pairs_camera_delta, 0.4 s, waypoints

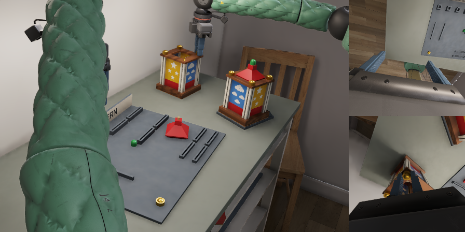R 95 -254 1596, -8 87 48, 28 49 -83, 21. L -174 -12 754, -8 87 48, 52 -37 77, 110. Base. Camera 709, 8 -87 -48

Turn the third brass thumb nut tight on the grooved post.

R: position x=+0 y=+1 z=+0 rotation rx=+4.1 ry=-44.5 rz=-24.8 grip=+12 | L: position x=+0 y=+0 z=+0
